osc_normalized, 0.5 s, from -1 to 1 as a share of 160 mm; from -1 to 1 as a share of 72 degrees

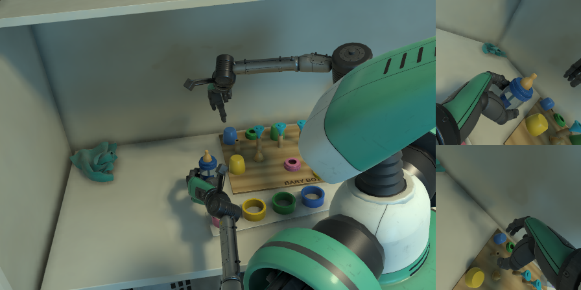R 666 -316 189, -5 -9 -99, 84 -55 1, 64, tips 14 7 124, 24 86 125, 6 86 126, -10 40 66, -21 39 59. L 588 -163 71, 40 -85 -33, -91 -42 0, 46, tips 16 -16 124, 25 -76 125, 6 -76 126, -10 -43 56, -22 -42 51. Base. Camera -126 545 883, 56 -60 -57, -76 -65 -6

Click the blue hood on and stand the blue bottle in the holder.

[0.163, -0.339, -0.257, -0.034, 0.016, 0.282, -0.34, 0.000, 0.000, 0.000, 0.000, 0.000, 0.000, 0.000, 0.000, 0.000, 0.000, 0.000, 0.000, 0.000, 0.000, 0.000, 0.000, 0.000, 0.000, 0.000, 0.000, 0.000, 0.36, 0.000, 0.000, 0.000, 0.000, 0.000, 0.000, 0.000, 0.000, 0.000, 0.000, 0.000, 0.000, 0.000, 0.000, 0.000, 0.000, 0.000, 0.000]
